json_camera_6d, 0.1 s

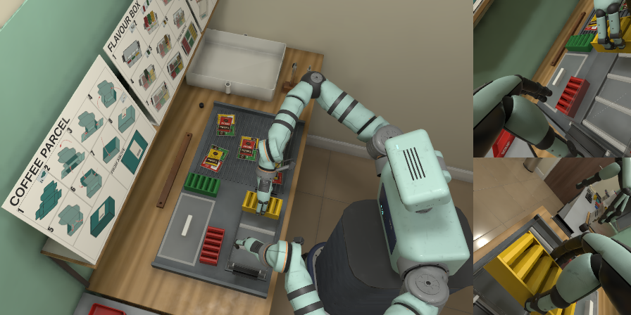R 89 155 1303, -3 53 84, -25 81 -52, 56, tips 13 3 105, 18 71 106, 3 71 106. L 49 285 1155, -3 53 85, 82 50 -29, 81, tips 13 10 103, 18 -89 104, 3 -90 105. Base. Camera 1343, 2 -52 -85
{"right": {"position": [0.089, 0.155, 1.303], "rotation": [0.967, 0.229, -0.110, -0.252, 0.813, -0.524], "gripper": 0.056, "thumb": [0.013, 0.003, 0.105], "index": [0.018, 0.071, 0.106], "middle": [0.003, 0.071, 0.106]}, "left": {"position": [0.049, 0.285, 1.155], "rotation": [0.576, -0.685, 0.446, 0.817, 0.501, -0.286], "gripper": 0.081, "thumb": [0.013, 0.010, 0.103], "index": [0.018, -0.089, 0.104], "middle": [0.003, -0.090, 0.105]}, "base": [0.000, 0.000, 0.000]}

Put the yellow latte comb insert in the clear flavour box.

{"right": {"position": [0.088, 0.162, 1.310], "rotation": [0.972, 0.228, -0.050, -0.219, 0.819, -0.530], "gripper": 0.041, "thumb": [0.013, 0.014, 0.106], "index": [0.018, 0.062, 0.105], "middle": [0.003, 0.069, 0.105]}, "left": {"position": [0.049, 0.285, 1.156], "rotation": [0.576, -0.686, 0.445, 0.817, 0.500, -0.287], "gripper": 0.081, "thumb": [0.013, 0.010, 0.103], "index": [0.018, -0.089, 0.104], "middle": [0.003, -0.090, 0.105]}, "base": [0.000, 0.000, 0.000]}
